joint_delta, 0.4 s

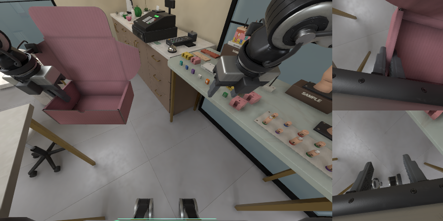R joints 119 52 -101 132 -90 83 -101, 385 -169 210, 37 0 -93, 0 -100 0, 60. L joints 123 77 -118 113 -89 81 -145, 418 362 158, 21 0 -98, 0 -100 0, 9. Torso joints 413. Base. Head 0 49. Camera 119 -1 433, 66 0 -75, 0 -100 0

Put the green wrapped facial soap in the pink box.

R501499501502500500502500 L501502500501501500499492 B602510605
